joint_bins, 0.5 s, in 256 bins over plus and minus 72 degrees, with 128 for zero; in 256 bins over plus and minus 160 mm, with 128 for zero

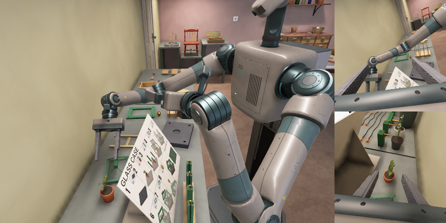R joints 57 25 -48 79 -97 65 -36, 759 -36 166, 24 73 -64, 95 -32 -1, 69. L joints 46 22 -6 123 -82 86 -28, 513 61 445, 7 -96 -26, -96 0 -26, 128. Torso joints 742. Base. Camera 700 641 724, -26 -83 -49, -95 32 -4

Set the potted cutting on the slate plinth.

130 116 124 113 124 123 123 162 128 128 128 128 128 128 128 255 128 128 128 128
